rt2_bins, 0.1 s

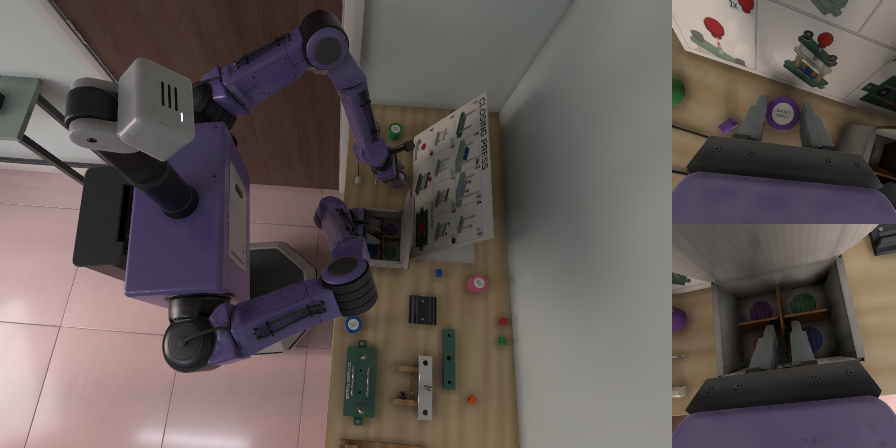R 455 47 42, 62 -10 -78, -14 -99 1, 22. L 555 237 48, 53 -1 -85, -1 -100 0, 46. Base. Camera 315 -288 1177, 2 32 -95, 100 -7 0

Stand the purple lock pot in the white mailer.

0 128 128 130 128 128 128 195 128 128 128 128 128 128 135 128 128 128
